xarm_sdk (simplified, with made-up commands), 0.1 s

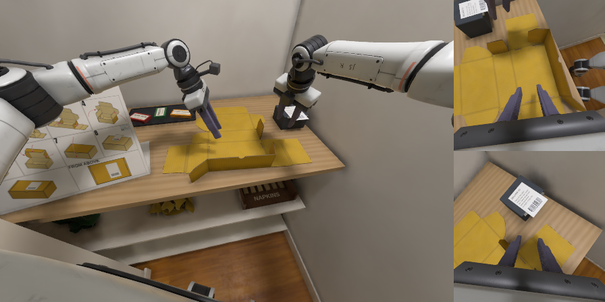R 690 -94 964, 36 -6 -93, -58 -79 -18, 44. L 573 150 957, 8 -37 -93, -97 -23 0, 40. Base. Head 13 45. Camera 149 18 1296, 69 16 -71, 22 -98 0
right.set_servo_cartesian([689.8, -93.7, 963.6, -169.0, -18.7, -40.0])
right.set_gripper_position(292)
left.set_servo_cartesian([572.7, 149.9, 956.7, 179.8, -22.0, -76.7])
left.set_gripper_position(266)
base.move(0.0, 0.0, 0.0)
head.move(12.8, 45.1)

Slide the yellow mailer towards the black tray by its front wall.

right.set_servo_cartesian([682.0, -98.5, 964.8, -168.5, -16.0, -47.7])
left.set_servo_cartesian([572.7, 149.8, 956.5, 179.8, -22.0, -76.7])
